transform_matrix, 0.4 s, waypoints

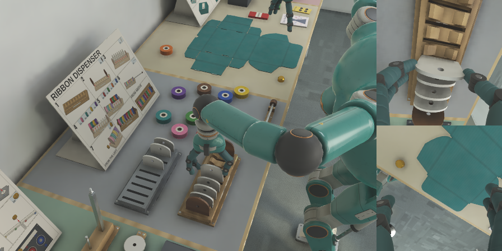R 380 -401 983, 0 0 -100, 57 -82 -1, 126, tips 0 -75 146, 12 74 147, -12 74 147. L 461 340 860, -8 1 -100, -99 -9 8, 72, tips 0 42 145, 12 -38 146, -12 -54 147. Base. Camera 284 1079 1750, 23 -69 -68, -95 -31 -1
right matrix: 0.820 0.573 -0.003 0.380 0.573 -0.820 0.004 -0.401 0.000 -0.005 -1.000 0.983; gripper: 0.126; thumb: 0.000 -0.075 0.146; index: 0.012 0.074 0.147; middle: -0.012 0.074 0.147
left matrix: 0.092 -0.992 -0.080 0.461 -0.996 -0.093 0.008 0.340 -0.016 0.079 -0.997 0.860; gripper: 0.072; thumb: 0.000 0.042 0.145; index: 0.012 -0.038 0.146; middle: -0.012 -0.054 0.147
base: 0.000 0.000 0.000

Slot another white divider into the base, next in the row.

right matrix: 0.820 0.572 -0.003 0.379 0.573 -0.820 0.004 -0.401 0.000 -0.005 -1.000 0.983
left matrix: 0.090 -0.993 -0.079 0.462 -0.996 -0.091 0.015 0.340 -0.022 0.078 -0.997 0.850; gripper: 0.057; thumb: 0.000 0.030 0.144; index: 0.012 -0.019 0.143; middle: -0.012 -0.055 0.147
